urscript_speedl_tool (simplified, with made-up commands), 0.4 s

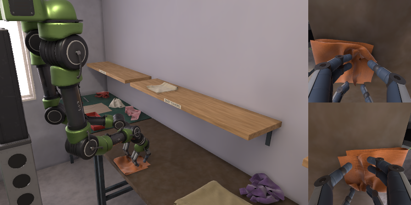R -76 789 1212, -8 99 11, -83 0 -55, 35, tips 0 -26 146, 12 26 147, -12 26 146. L -128 788 1300, 8 99 -12, 83 0 56, 36, tips 0 27 145, 12 -26 146, -12 -25 147. Base. Camera 1607, 0 33 94, 100 0 0

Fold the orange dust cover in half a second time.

right: speedl(in_tool([-0.002, 0.002, -0.021, 0.00, 0.00, 0.00]), a=5)
right: rq_move(183)
right: set_thumb([0.000, 0.000, 0.000])
right: set_index([0.000, 0.000, 0.000])
right: set_middle([0.000, 0.000, 0.000])
left: speedl(in_tool([-0.003, -0.001, -0.022, 0.00, 0.00, 0.00]), a=5)
left: rq_move(181)
left: set_thumb([0.000, 0.000, 0.000])
left: set_index([0.000, 0.000, 0.000])
left: set_middle([0.000, 0.000, 0.000])
set_base([0.000, 0.000, 0.000])
